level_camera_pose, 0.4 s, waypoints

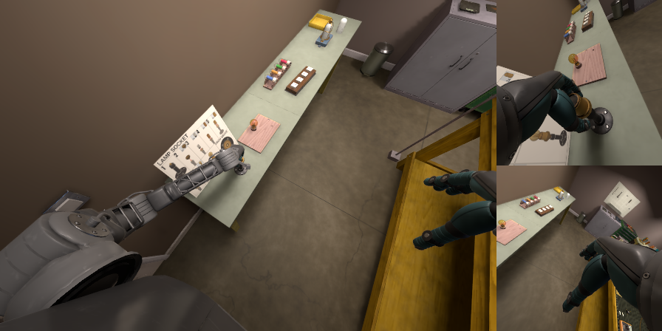R 300 279 49, 0 100 0, 57 0 82, 96, tips 15 -12 123, 21 106 124, 4 106 125, -13 107 122. L -46 763 391, 0 100 0, -18 0 -98, 51, tips 15 -14 124, 24 -80 126, 6 -80 126, -10 -40 66. Base. Camera 1746, 0 91 43, 100 0 0
R575570262500600500557500582096t500500500i500500500m500500500r500500500 L488691348500600500482500402051t500500500i500500500m500500500r500500500 B500500500

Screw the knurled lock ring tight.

L489691347499600498549499413052
